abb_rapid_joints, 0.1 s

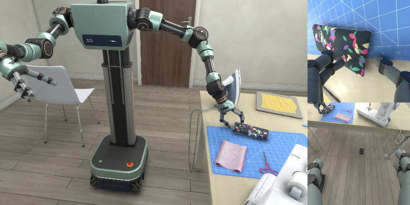R joints 67 -3 44 53 -99 10, 689 -15 1135, 2 80 -59, 99 6 13, 126, tips 0 -75 146, 12 74 147, -12 74 147. L joints -38 72 76 33 -38 94, 283 775 788, 16 55 -82, -22 -79 -58, 52, tips 0 35 145, 12 -34 146, -12 -34 146. Torso joints 740. Camera 1298 466 1448, -87 -12 -48, -14 99 0
T_ROB_R: MoveAbsJ [66.7,-3.3,44.4,53.1,-99.0,10.4], vmax, fine, tool0;
T_ROB_R: g_MoveTo 126.1;
T_ROB_R: Set_thumb [0.0,-74.9,145.6];
T_ROB_R: Set_index [11.5,73.7,146.7];
T_ROB_R: Set_middle [-11.5,73.7,146.7];
T_ROB_L: MoveAbsJ [-38.4,71.9,75.6,33.5,-38.2,93.5], vmax, fine, tool0;
T_ROB_L: g_MoveTo 52.0;
T_ROB_L: Set_thumb [0.0,35.0,145.2];
T_ROB_L: Set_index [11.5,-34.1,146.5];
T_ROB_L: Set_middle [-11.5,-34.1,146.5];
Set_torso [739.9];

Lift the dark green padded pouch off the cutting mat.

T_ROB_R: Set_index [11.5,73.6,146.8];
T_ROB_R: Set_middle [-11.5,73.6,146.8];
T_ROB_L: MoveAbsJ [-37.4,71.3,74.5,34.1,-38.1,91.7], vmax, fine, tool0;
T_ROB_L: g_MoveTo 52.6;
T_ROB_L: Set_thumb [0.0,35.7,145.3];
T_ROB_L: Set_index [11.5,-34.0,146.5];
T_ROB_L: Set_middle [-11.5,-34.0,146.5];
